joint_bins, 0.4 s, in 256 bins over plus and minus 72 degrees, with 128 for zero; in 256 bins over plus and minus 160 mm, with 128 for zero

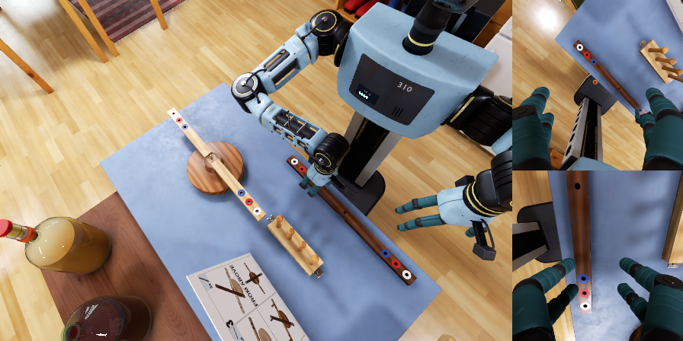R joints 71 21 -81 114 75 -99 99, 351 -6 99, 0 -1 -100, 99 -15 0, 52, tips 19 -34 131, 19 34 131, -19 34 131, -19 -33 131. L joints 118 66 -83 117 -63 113 4, 361 259 341, 0 0 -100, 60 -80 0, 112, tips 19 66 131, 19 -66 131, -19 -66 131, -19 66 131. Torso joints 655. Base. Camera 698 104 910, -28 -32 -90, -67 74 -5

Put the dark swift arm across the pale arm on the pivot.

123 113 122 117 121 132 133 119 128 128 128 128 128 128 128 128 128 128 128 128 128 128 128 128 128 128 128 255 128 128 128 128 128 128 128 128 128 128 128 128 128 128 128 128
